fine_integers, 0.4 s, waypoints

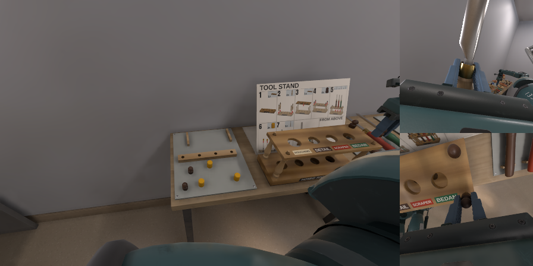R 223 -740 166, 2 0 -100, -28 -96 0, 20. L 336 342 506, 46 -83 32, -87 -48 1, 26. Base. Head -25 42. Camera 105 -35 526, 67 -31 -67, -42 -91 0
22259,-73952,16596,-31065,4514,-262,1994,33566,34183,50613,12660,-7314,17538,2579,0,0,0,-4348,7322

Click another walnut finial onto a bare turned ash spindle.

21446,-73528,15327,-31023,4535,-153,0,33533,34201,50695,12682,-7358,17503,6,-18,0,-2,-4344,7321
